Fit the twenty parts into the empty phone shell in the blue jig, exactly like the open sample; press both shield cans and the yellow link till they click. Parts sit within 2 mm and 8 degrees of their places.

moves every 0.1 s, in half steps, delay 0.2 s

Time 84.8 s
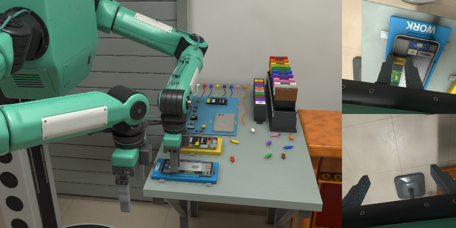C525 R477629432501600500519500598110e404560375 L500656502500600500517500598022e516589592

hold
hold
L498498502500500500504
hold
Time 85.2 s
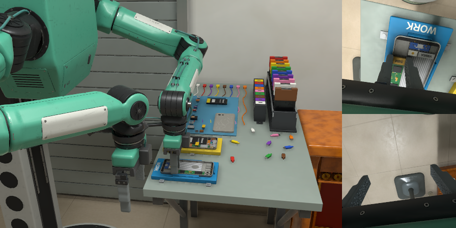C525 R477629432501600500519500598110e404560375 L500657502500600500517500598022e516590592

hold
hold
L500496502
L500486502
L498476502
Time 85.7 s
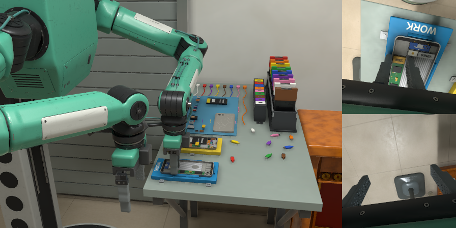C525 R477629432501600500519500598110e404560375 L500657502500600500517500598026e516590592

L498482502
L500492502
hold
hold
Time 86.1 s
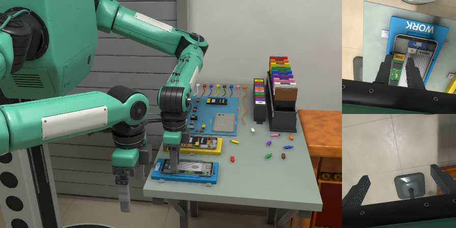C525 R477629432501600500519500598110e404560375 L500654502500600500517500598026e516589592

L502488522500512500504
L506476544500524500500
L513476574500542500500e513464568
L519482598500556500500e511458590
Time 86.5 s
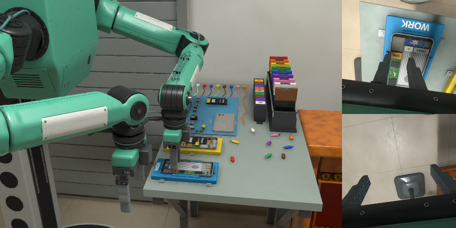C525 R477629432501600500519500598110e404560375 L501653505500600501523500597030e517588594

L523490614500564500500e503458606
L521494618500566500500e493464612
L521496618500566500500e485462612
L521498618500568500500e477462610
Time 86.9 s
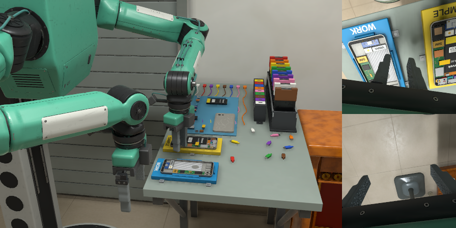C525 R477629433501600500519500598110e404560375 L505650525500600500560500580030e519580612

L523500618502568500500e471460608
L523500618502568500500e463462606
L523500618500568500500e455460604
L521504616500568500500e451460596
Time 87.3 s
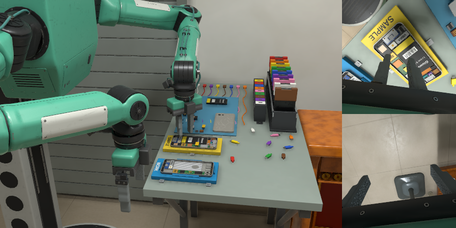C525 R477629432501600500519500598110e404560375 L510649550500600500591500541030e514571637

L519510604500560500500
L515520586502550500500
L511532558502534500500
L506538534500520500500
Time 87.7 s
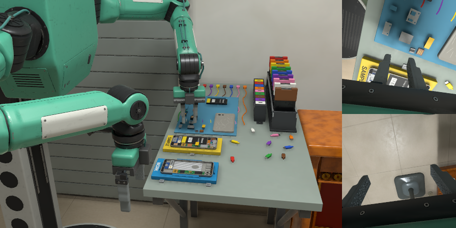C525 R477629433501600500519500598110e404560375 L514651573500600500600500497030e503564657

L502524516500510500500
L500508506
hold
hold
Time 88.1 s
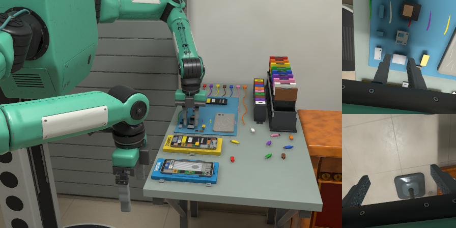C525 R477629433501600500519500598110e404560375 L516657580499600500598501483030e499565663

hold
hold
hold
L498498500
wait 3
L498500500
L498504500
L498506500
L498508500
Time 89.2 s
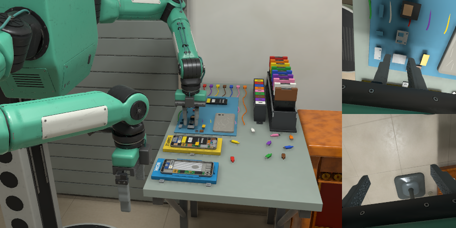C525 R477629433501600500519500598110e404560375 L516657580499600501599501483030e499565662

L498508500
L498506502
hold
hold
